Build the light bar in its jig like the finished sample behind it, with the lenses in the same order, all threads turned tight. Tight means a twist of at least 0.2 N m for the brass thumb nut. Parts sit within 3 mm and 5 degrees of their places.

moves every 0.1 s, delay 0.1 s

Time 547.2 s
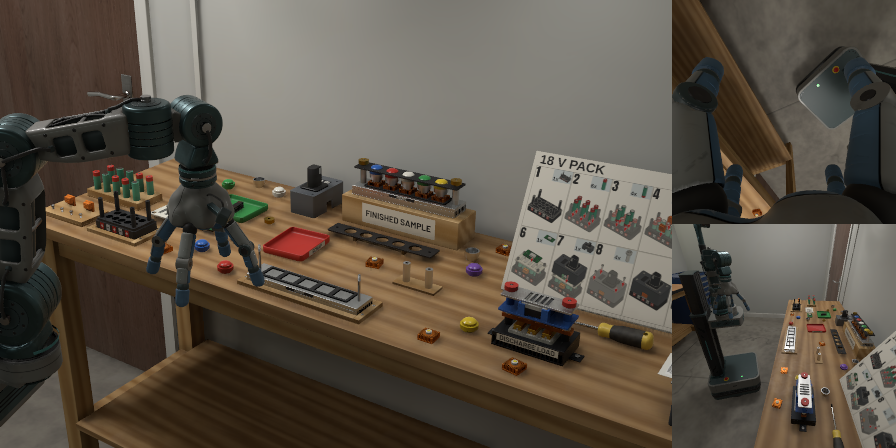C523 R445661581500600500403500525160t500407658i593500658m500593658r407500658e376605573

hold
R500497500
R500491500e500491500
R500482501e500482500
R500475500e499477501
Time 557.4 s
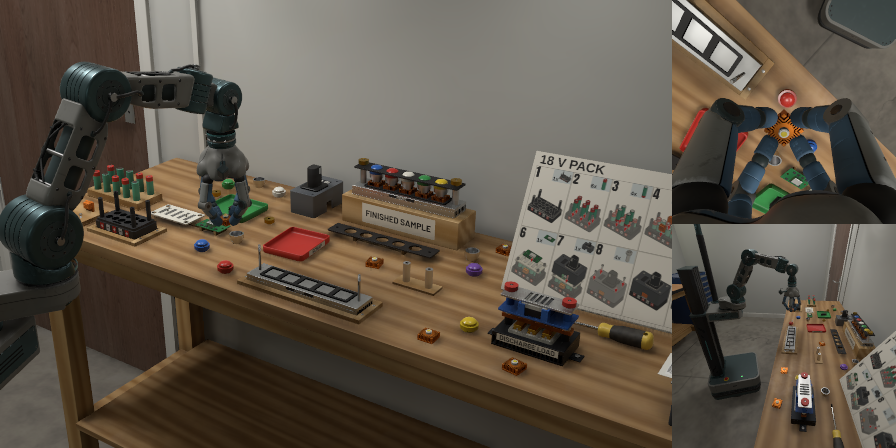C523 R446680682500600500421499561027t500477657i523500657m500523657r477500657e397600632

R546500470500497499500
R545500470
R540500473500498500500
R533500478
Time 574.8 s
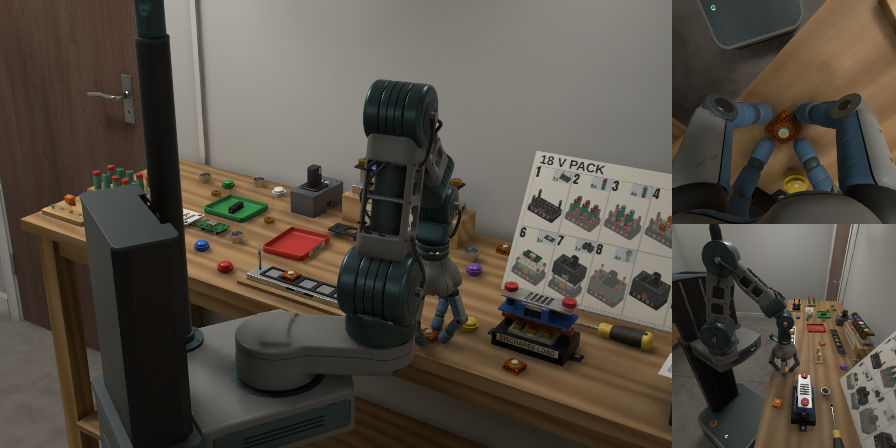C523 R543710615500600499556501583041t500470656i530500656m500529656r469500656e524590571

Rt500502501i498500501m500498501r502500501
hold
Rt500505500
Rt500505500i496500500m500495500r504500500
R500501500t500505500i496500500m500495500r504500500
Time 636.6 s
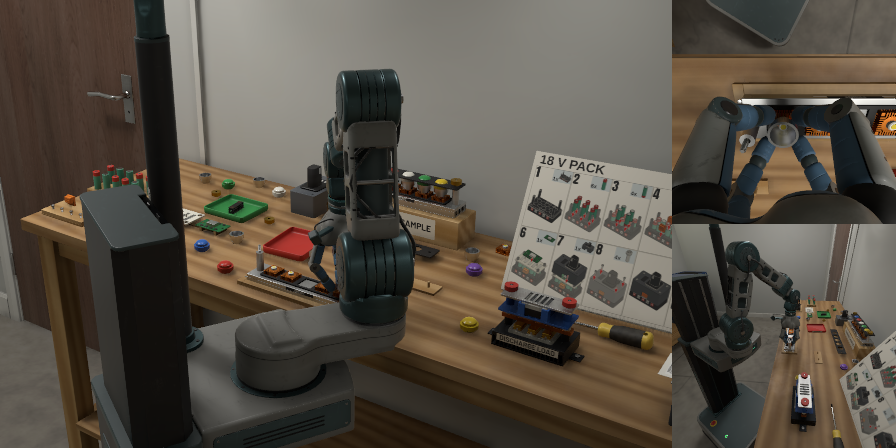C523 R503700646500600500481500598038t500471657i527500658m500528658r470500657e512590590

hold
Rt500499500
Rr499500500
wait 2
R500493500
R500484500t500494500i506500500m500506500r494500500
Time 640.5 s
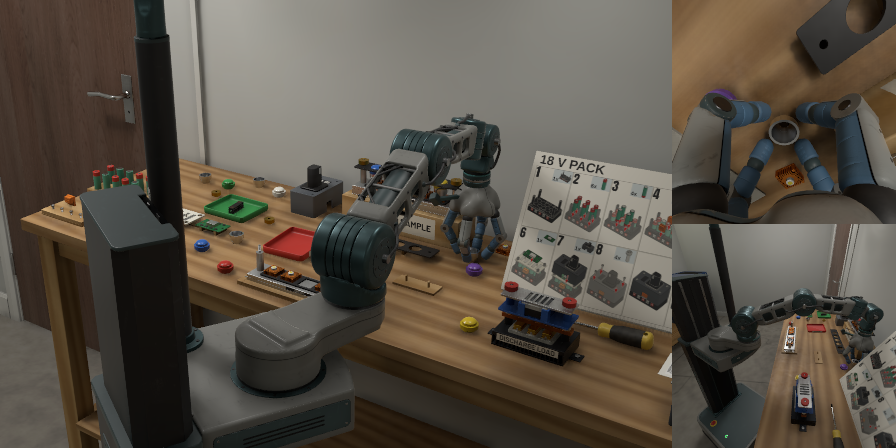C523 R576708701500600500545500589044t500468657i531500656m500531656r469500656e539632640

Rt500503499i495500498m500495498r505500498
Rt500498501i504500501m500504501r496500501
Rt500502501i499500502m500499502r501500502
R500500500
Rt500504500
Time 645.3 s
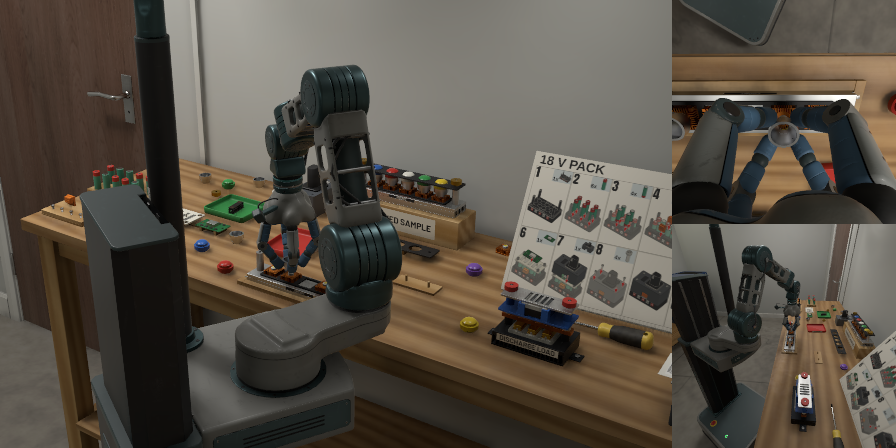C523 R476697665500600500482500598028t500476657i523500658m500523657r476500657e499593608

R501504500
R500505500
R499506500
R500505500
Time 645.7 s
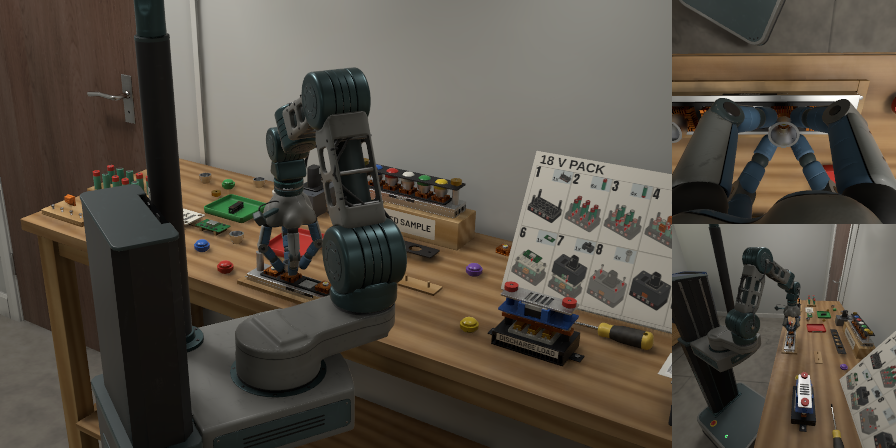C523 R476698665500600500482500598028t500476657i523500658m500523657r476500657e500595608

R501503499
R500502500
hold
Rt500505498i490500495m500490495r510500496
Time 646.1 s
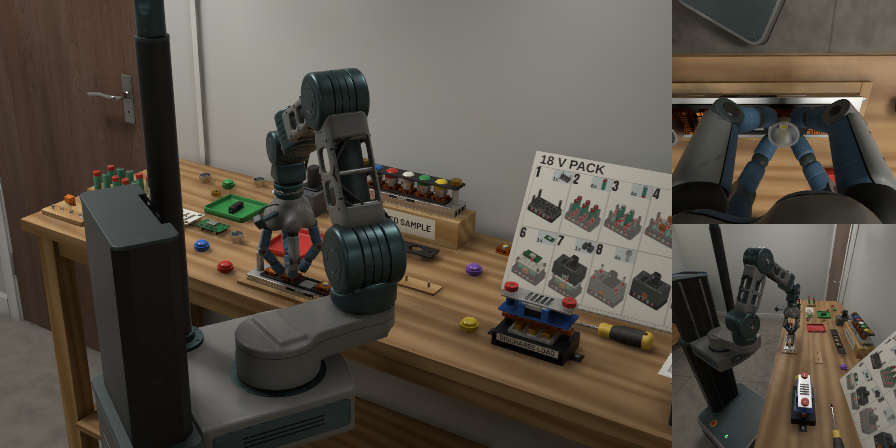C523 R476700665500600500482500598028t500476657i523500657m500523657r476500657e499595609

Rt500502500i496500499m500497499r503500499
Rt500499500i501500500m500501500r499500500
Rt500497500i503500500m500503500r497500500
Rt500495500i505500500m500505500r495500500
Rt500496500
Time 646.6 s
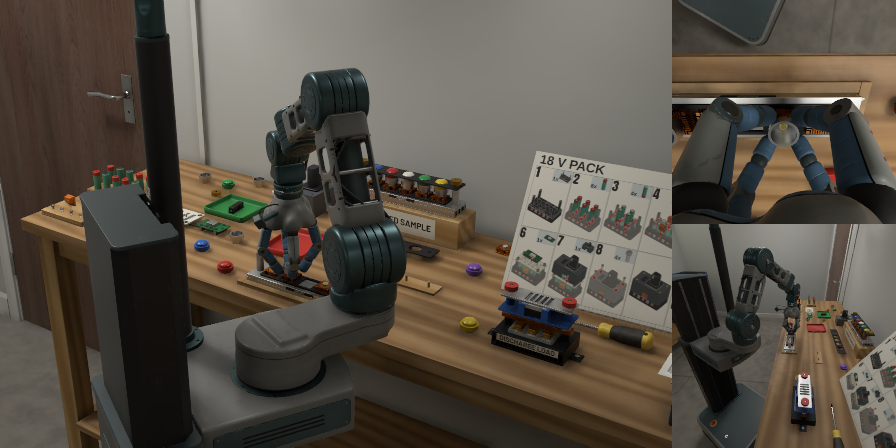C523 R476700665500600500482500598033t500474657i526500658m500526658r474500658e499595609

Rt500498500i504500500m500504500
Rt500499500
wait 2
R500493500
R500485501t500494500i506500500m500506500r494500500
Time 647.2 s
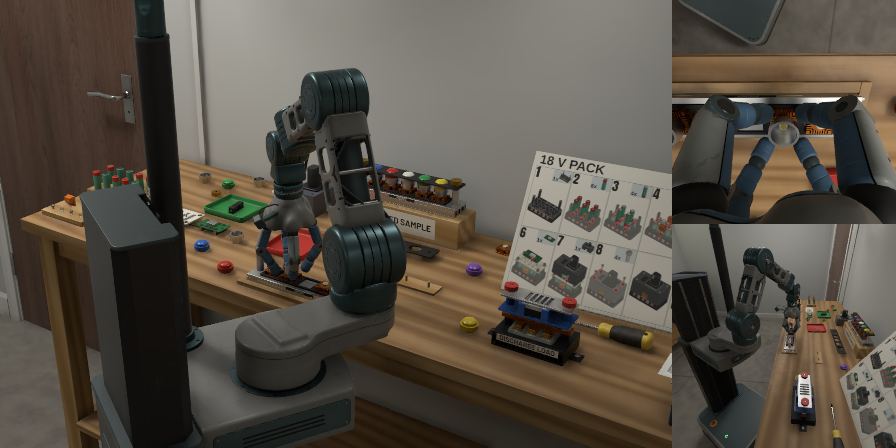C523 R476700665500600500482500598040t500471657i530500658m500530658r470500658e499595609

R500479510t500490500i510500500m500510500r490500500
R499479522500501500500
R496484538500502500500
R492491548499502500500
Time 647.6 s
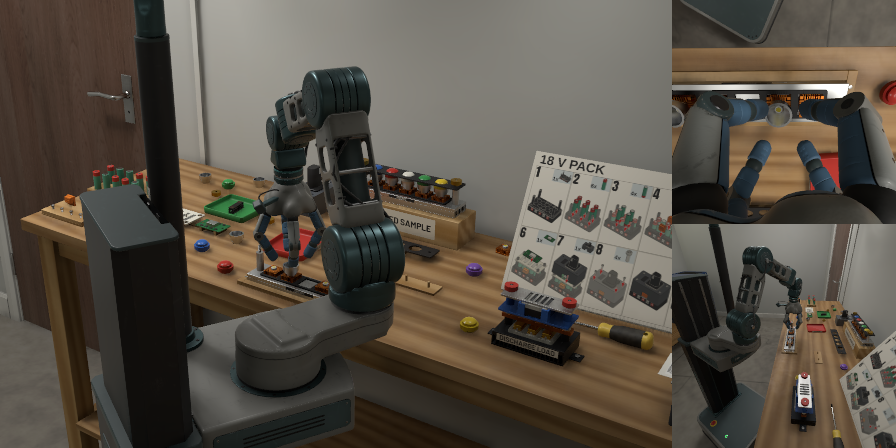C523 R476692669500600500482500598056t500462657i538500658m500538658r463500658e499594609

R488495553500503500500
R484498553501503500500
R479499550501503500500
R475500549
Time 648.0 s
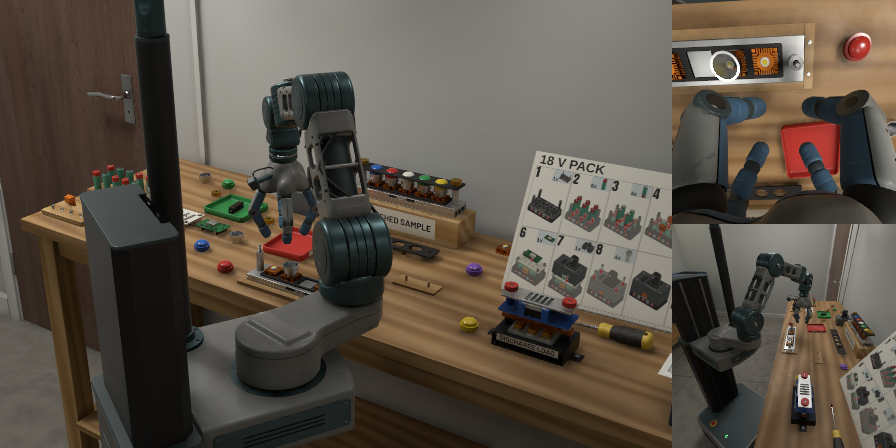C523 R470689693500600499486501599060t500461657i540500658m500540658r461500658e490603631

R470501547501502500500
R467503544501503500500
R463506540501503500500
R461509537501503500500
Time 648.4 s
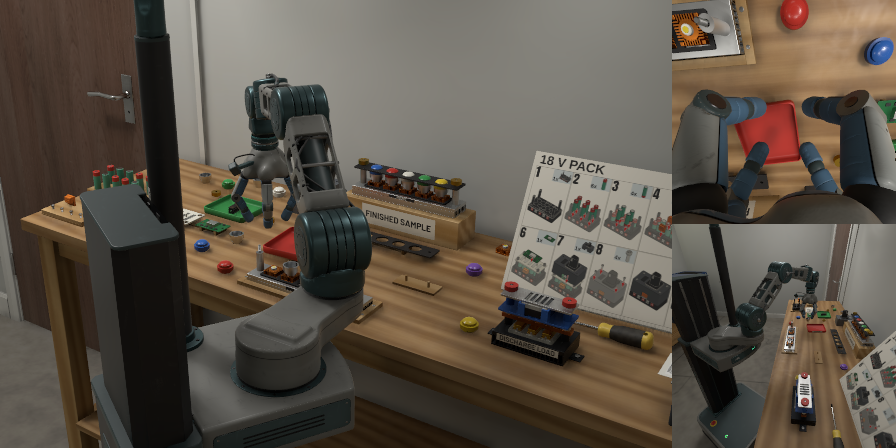C523 R459689711500600499490501599060t500461657i540500658m500540658r461500658e481612644

R464512529
R471515521501502500500
R482515513
R491513507501501500500
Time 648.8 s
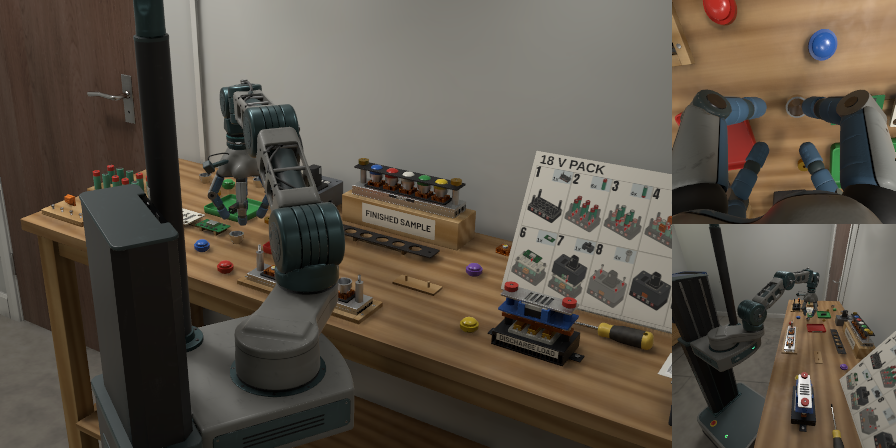C523 R444694724500600499493501600060t500461657i540500658m500540658r461500658e467625656

R496507503
hold
R500500500
hold
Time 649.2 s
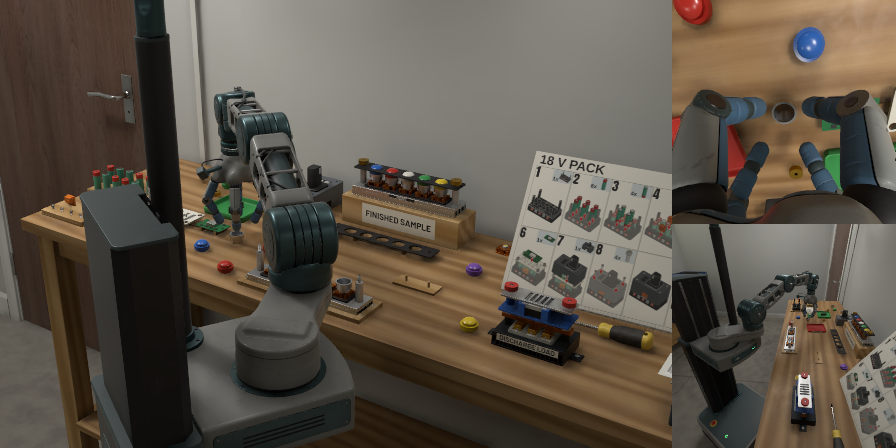C523 R442698726500600500494500600060t500461657i540500658m500540658r461500658e465628658

hold
hold
R498503498
R497507496t500505500i494500500m500494500r506500500
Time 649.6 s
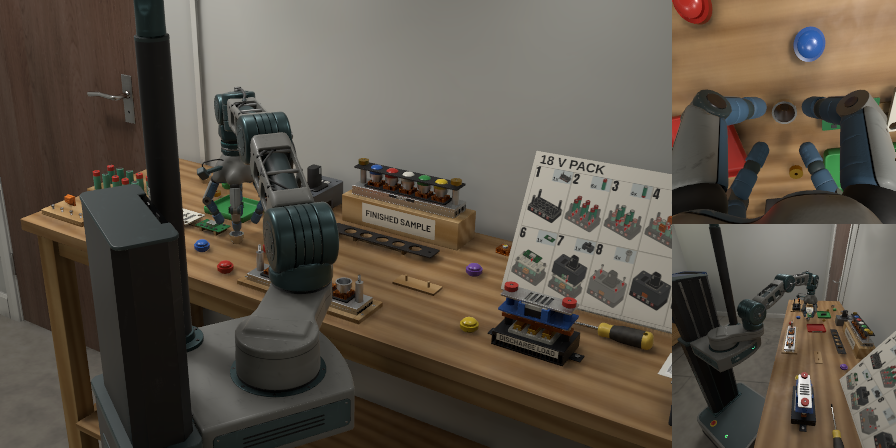C523 R442698726500600500494500600060t500461657i540500658m500540658r461500658e465628658

R497513497
R499517499
R500518500i497500499m500497499r503500499
R500515500t500505499i492500498m500492498r508500498
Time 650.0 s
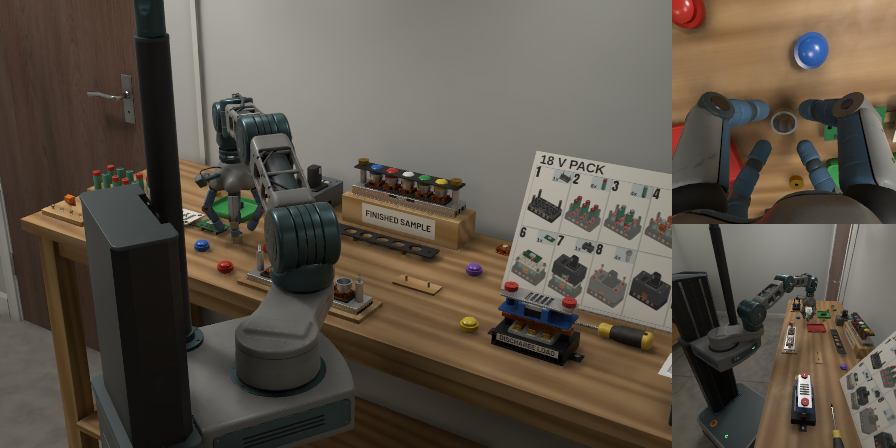C523 R441704725500600500494500600050t500465657i535500658m500535658r466500658e465629658

R500511499t500502500i496500499m500496499r504500499
R500507499t500505499i492500498m500492498r508500498
Rt500499501i503500501m500503501r497500501
R500501500
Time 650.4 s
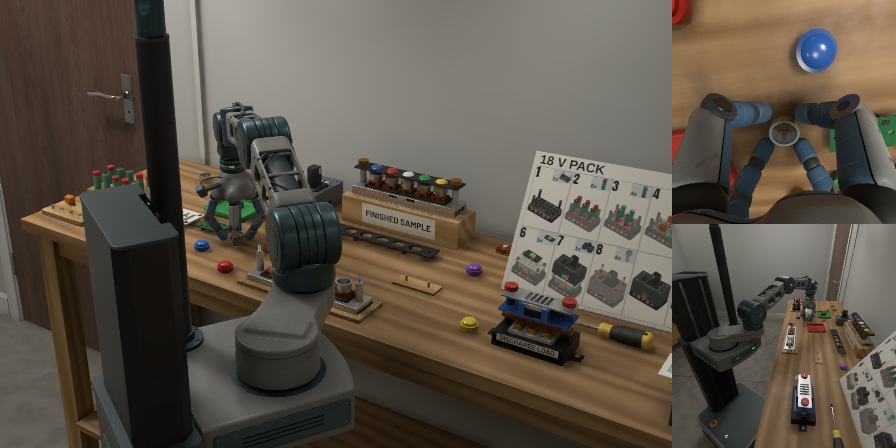C523 R441708724500600500494500600042t500468657i530500656m500530656r471500656e465630658

hold
Rt500505500i497500501m500497501r504500501
Rr504500500
Rt500506500i495500500m500495500r505500500
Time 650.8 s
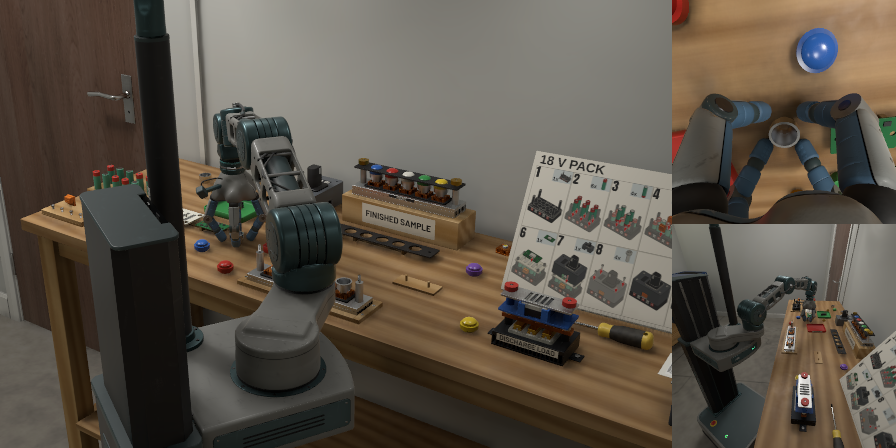C523 R441709725500600500494500600042t500470658i531500658m500531658r470500658e465630658

Rt500505500i494500500m500494500r506500500
Rt500505500i494500500m500494500
Rt500505500r505500500
Rt500501499i498500499m500498499r502500499
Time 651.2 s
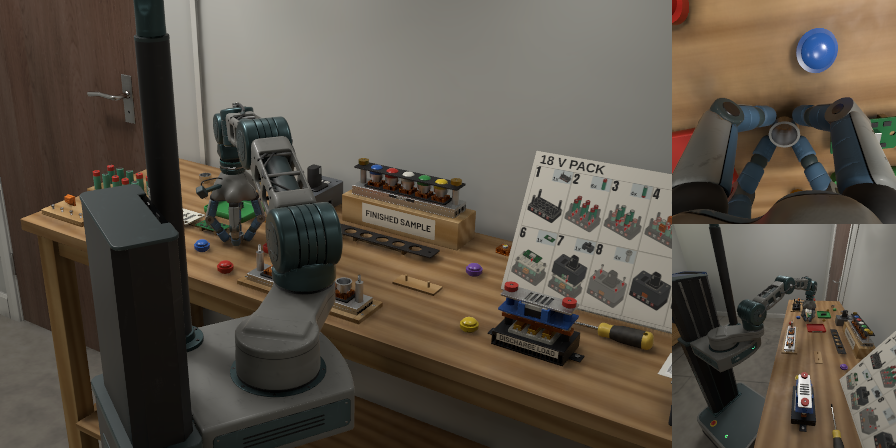C523 R441709725500600500494500600031t500475658i525500658m500526658r475500658e465630658

Rt500504498i493500497m500493497r507500497
Rt500508496i488500494m500487494r512500494
Rt500509496i486500493m500485493r515500493
Rr514500494
